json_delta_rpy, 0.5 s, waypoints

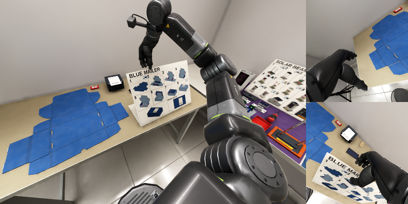R 514 -364 1082, -26 3 -97, 96 -11 -26, 50, tips 15 15 124, 21 80 125, 4 81 125, -12 80 122, -28 82 109. L 505 333 1029, 0 0 -100, -100 0 0, 96, tips 15 12 123, 21 -106 124, 4 -106 125, -13 -107 122, -28 -104 102. Base. Head -40 39. Camera 111 -55 1317, 53 -49 -69, -63 -77 7

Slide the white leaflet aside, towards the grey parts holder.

{"right": {"position": {"x": -7.2, "y": -3.2, "z": -29.0}, "grip": 0.37, "thumb": {"thumb_x": 0.1, "thumb_y": 8.8, "thumb_z": -1.0}, "index": {"index_x": 0.0, "index_y": -9.0, "index_z": 0.0}, "middle": {"middle_x": 0.0, "middle_y": -7.1, "middle_z": 0.0}, "ring": {"ring_x": 0.0, "ring_y": -7.9, "ring_z": 0.0}, "little": {"little_x": 0.0, "little_y": -7.4, "little_z": 0.0}}, "left": {"position": {"x": 0.1, "y": 0.1, "z": -0.3}, "rotation": {"roll": 0.0, "pitch": 0.1, "yaw": 0.0}}, "base": {"forward": -0.2, "left": 0.0, "turn_left": 0.0}}
